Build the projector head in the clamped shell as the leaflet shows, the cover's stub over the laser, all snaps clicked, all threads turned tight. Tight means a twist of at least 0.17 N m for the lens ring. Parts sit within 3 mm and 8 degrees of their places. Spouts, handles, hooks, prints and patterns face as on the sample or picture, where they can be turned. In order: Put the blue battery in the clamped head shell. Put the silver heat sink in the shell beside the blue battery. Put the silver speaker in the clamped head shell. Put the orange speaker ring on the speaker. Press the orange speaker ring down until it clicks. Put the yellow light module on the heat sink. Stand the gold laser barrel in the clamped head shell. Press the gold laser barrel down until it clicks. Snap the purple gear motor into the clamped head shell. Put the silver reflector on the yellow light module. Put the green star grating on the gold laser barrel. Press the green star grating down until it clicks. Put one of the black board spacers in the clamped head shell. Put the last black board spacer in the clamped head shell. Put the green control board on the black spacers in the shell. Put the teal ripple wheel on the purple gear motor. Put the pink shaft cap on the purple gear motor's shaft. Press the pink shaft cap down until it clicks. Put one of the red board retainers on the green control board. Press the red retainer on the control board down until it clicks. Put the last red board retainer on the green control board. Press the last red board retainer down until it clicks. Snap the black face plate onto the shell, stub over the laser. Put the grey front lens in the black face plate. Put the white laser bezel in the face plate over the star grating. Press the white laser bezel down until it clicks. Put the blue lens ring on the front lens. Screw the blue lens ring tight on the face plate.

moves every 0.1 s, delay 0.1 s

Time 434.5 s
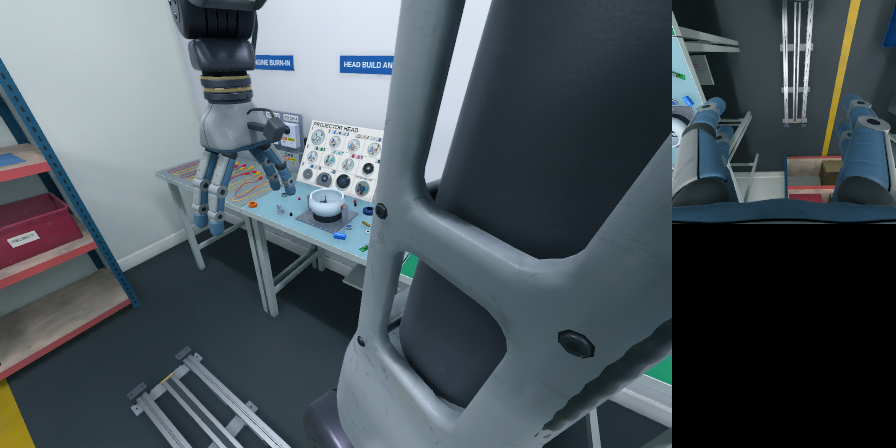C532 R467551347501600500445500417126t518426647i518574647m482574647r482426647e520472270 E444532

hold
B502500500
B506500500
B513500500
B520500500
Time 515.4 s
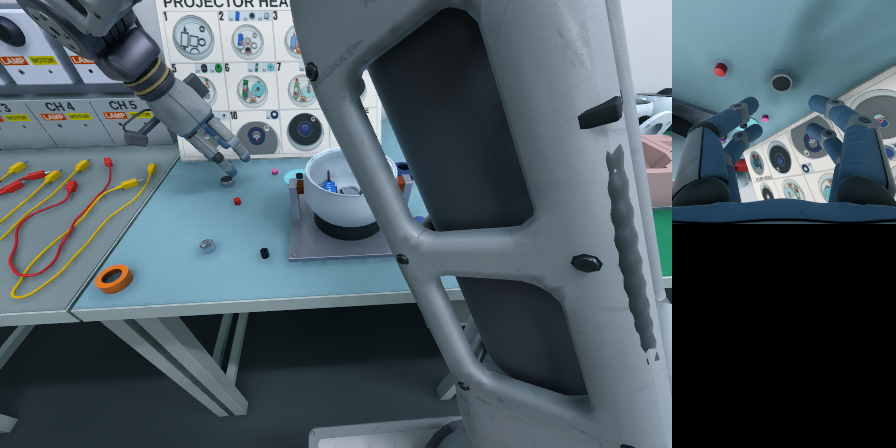C543 R451563369532591525438500579055t518464647i518535647m482535646r482465646e502485294 E496543

R503500499496524506500
R502500499497517505500
R501500499498510503500
hold
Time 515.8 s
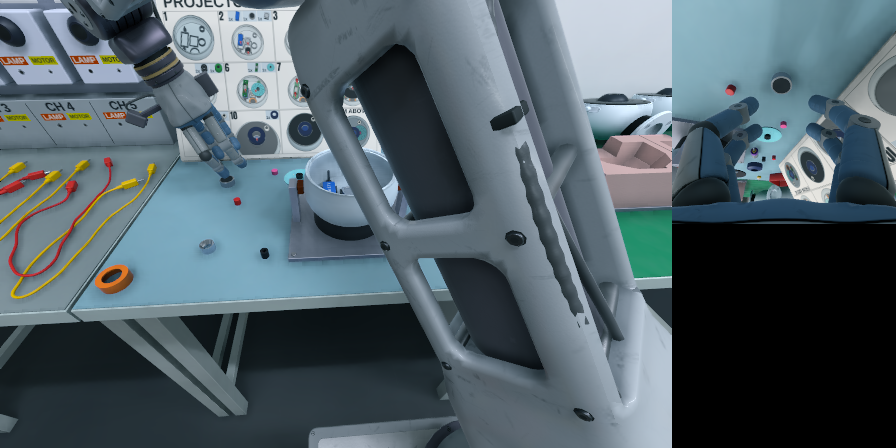C543 R451563369531594512462501592055t518464647i518535647m482535646r482465646e502487297 E496543

hold
hold
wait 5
R500503499t501504499i500497500m500497500r500503500
R500507499t501506499i500495500m500495500r500505500
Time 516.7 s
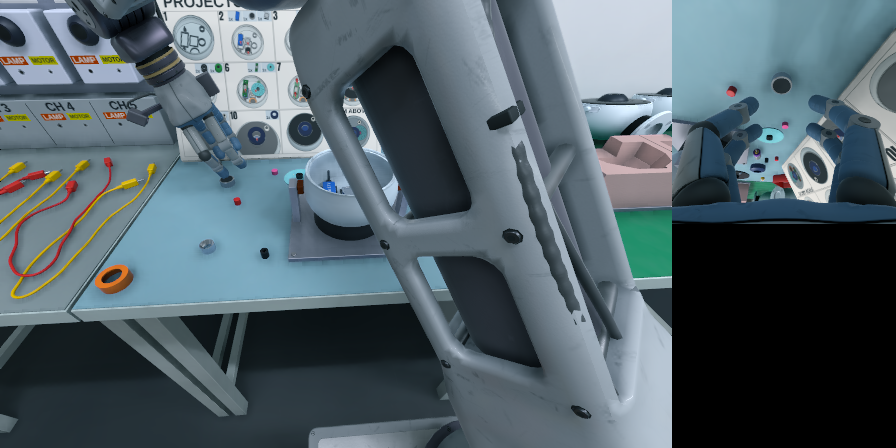C543 R451563369531595511463501593055t518465647i518535647m482535646r482465646e502487298 E496543

R500512499
R500516499t500504500i500495500m500495500r500505500
R500516499
R500513499t500507499i500489498m500489498r500511498
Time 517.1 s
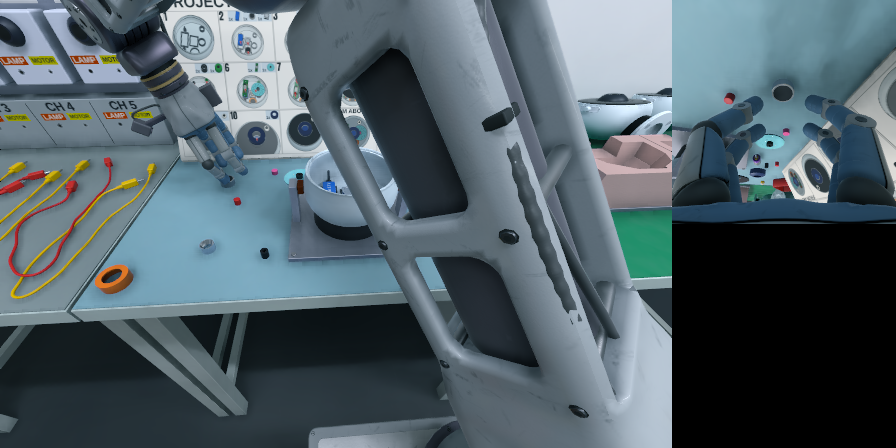C543 R451569368531594511463501593043t519471646i518530647m482530647r482470647e501488298 E496543

R500508500t500501500i500498500m500499500r500502500
R500504500
R500501500
hold
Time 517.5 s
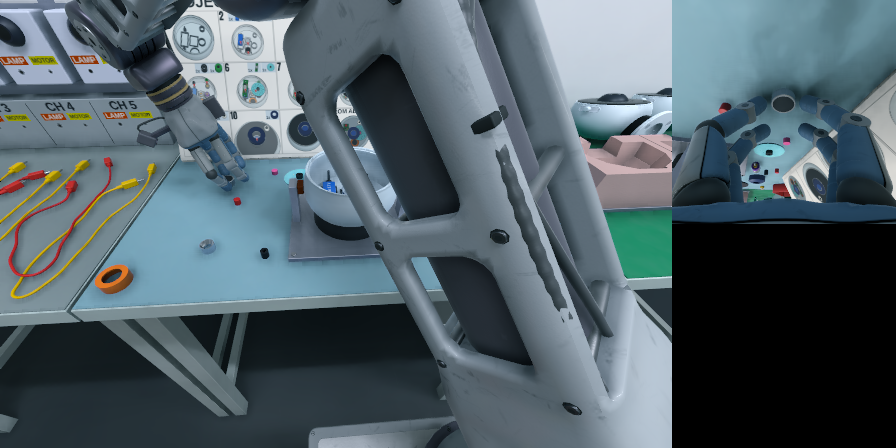C543 R451572368531594511463501593037t519473646i518526646m482526646r482474646e501488299 E496543

Rr500499500
Ri500501500
Rt500508500i500495500m500508500r500493500
Rm500509501r500491501
Rt500508500m500509501r500491501
Ri500495500m500509500r500491500
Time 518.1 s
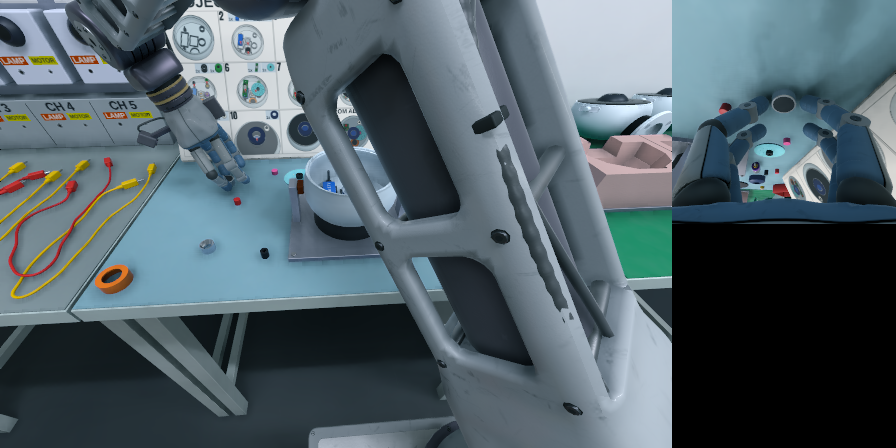C543 R451572368531595511463501593028t519479646i518524647m482535647r482466647e501488299 E496543

Ri500495500m500508500r500492500
Rt499502500m500507499r500492499
Rt499504500i500495500m500506499r500494499
Rt499505501i500494500
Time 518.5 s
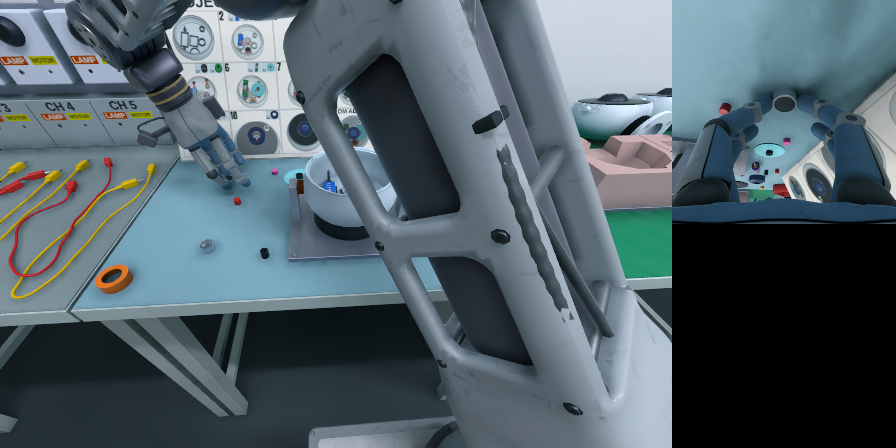C543 R451572368531595512463501593025t519481647i518522647m482542647r482458647e501488299 E496543

Rt500506500m500502500r500498500
Rt500506499i500492499
Rt501506497i500491497
hold
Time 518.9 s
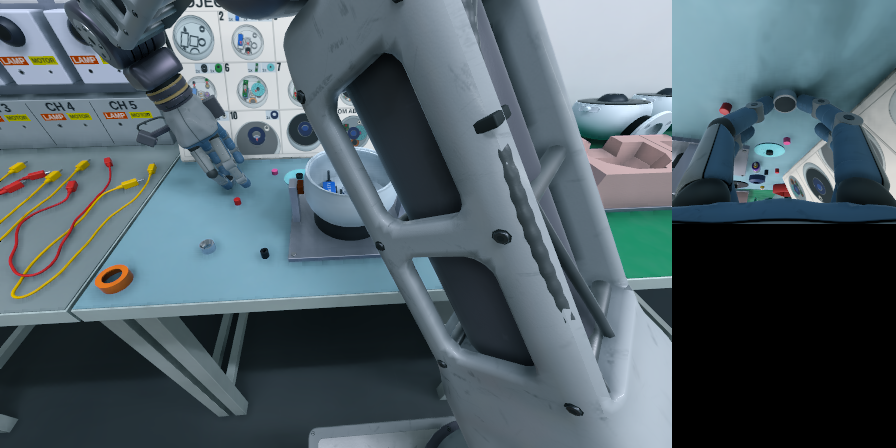C543 R451571368530595512463501593023t518482648i518522648m482546646r482454647e501488298 E496543

hold
R500498500
R500493500
R500488500
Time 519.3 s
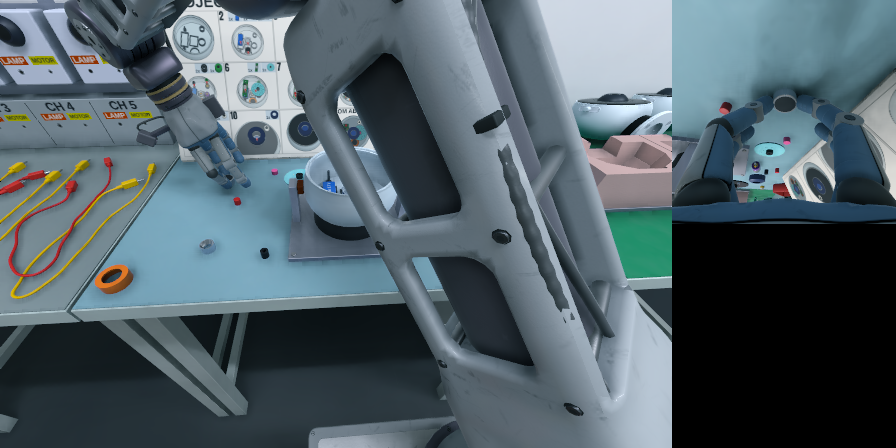C543 R451571368531595511463501593023t519482647i518521648m482546647r482454647e501488298 E496543

R500487500
R500491500
R500496500
hold
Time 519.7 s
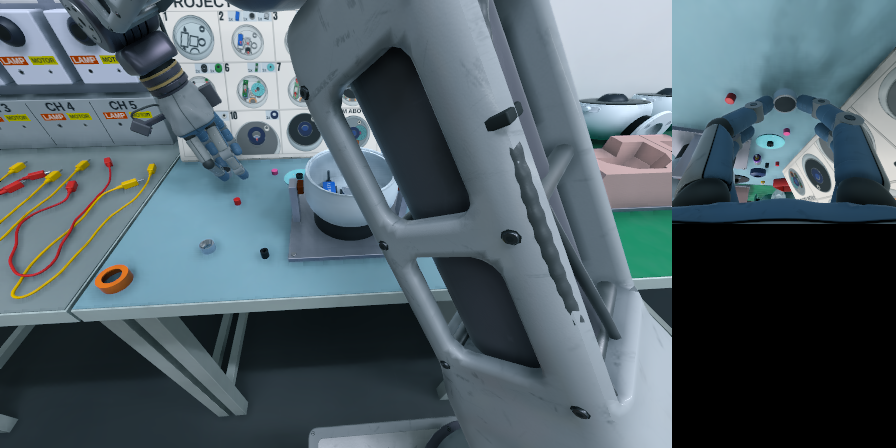C543 R451567368531595511463501593023t519482647i518521648m482546647r482454647e502488298 E496543

R500499500
hold
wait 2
R500495500
R501489500
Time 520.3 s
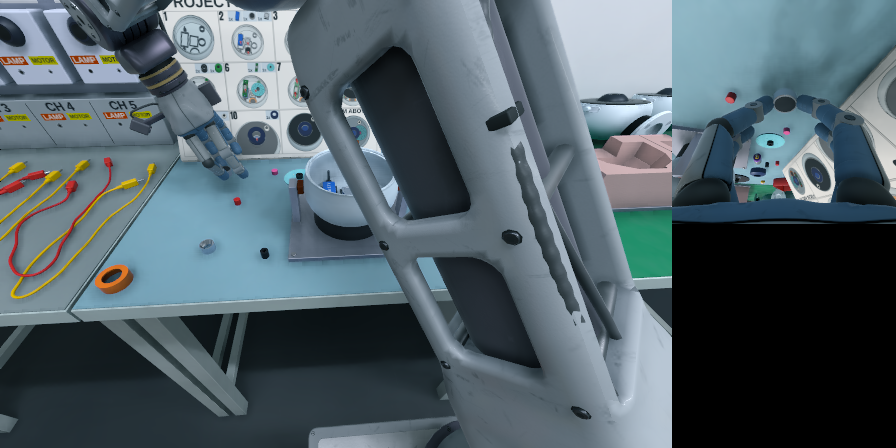C543 R451566368531594511463501593023t519482647i518521648m482546647r482454647e502487298 E496543

R505484498
R508483496500501500500
R510486494500506500500
R511489493500513500500
